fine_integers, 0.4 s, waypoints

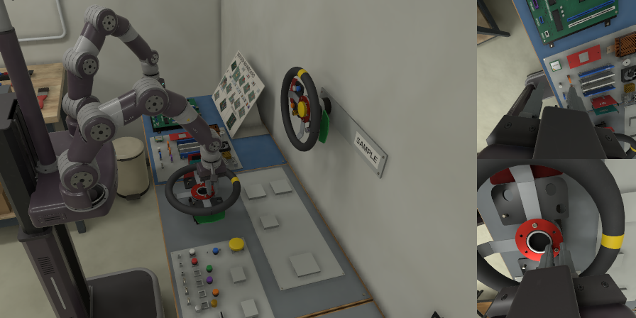R 473 -112 967, 1 1 -100, 100 7 1, 15. L 334 393 1063, 1 0 -100, 87 -50 1, 46. Base. Camera 247 -1178 1951, 23 76 -61, 96 -28 2
47305,-11159,96678,-21448,-22952,-249,1528,33351,39276,106255,27201,15677,120,4626,0,0,0

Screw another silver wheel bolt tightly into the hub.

47286,-11109,96629,-7976,-30456,-126,1528,33301,39245,106283,27193,15710,113,4626,18,-18,-1
